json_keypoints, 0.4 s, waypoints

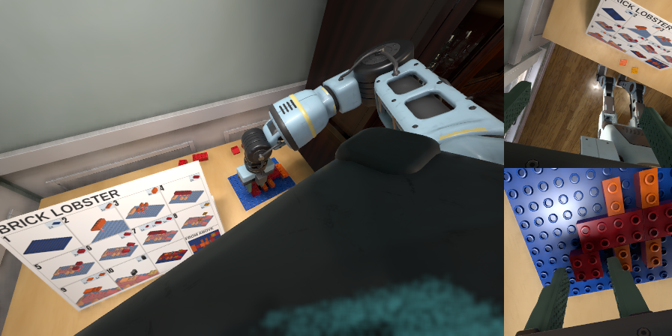R 411 -240 53, 0 0 -100, -10 -99 0, 39. L 371 333 633, 0 0 -100, 0 -100 0, 110. Base. Head -35 54. Camera 151 -42 610, 48 -34 -81, -58 -82 0
{"right": {"points": [411.4, -239.6, 172.7, 414.5, -210.1, 52.7, 408.3, -269.0, 52.7]}, "left": {"points": [371.1, 332.6, 753.2, 371.3, 267.5, 633.2, 371.2, 397.5, 633.1]}, "base": [0.0, 0.0, 0.000], "head": [-0.613, 0.942]}

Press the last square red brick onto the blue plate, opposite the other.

{"right": {"points": [479.3, -270.1, 230.9, 482.7, -240.6, 110.9, 476.4, -299.5, 110.9]}, "left": {"points": [370.9, 332.5, 753.2, 371.1, 267.4, 633.2, 371.0, 397.4, 633.1]}, "base": [-0.2, -0.2, 0.000]}
